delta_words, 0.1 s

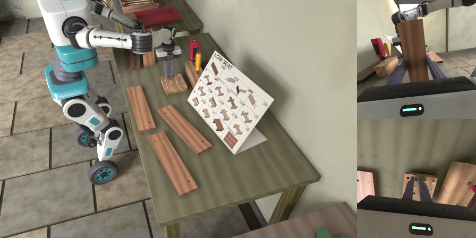R -51 949 1324, 0 100 0, 96 0 29, 16. L -181 881 1502, 30 -1 -95, -95 1 -30, 68. Base. Camera 998, 0 70 71, 100 0 0

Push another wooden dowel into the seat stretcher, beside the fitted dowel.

R right 0 tipaway 0 close 16 L down 2 tipaway 0 close 14 B500500500
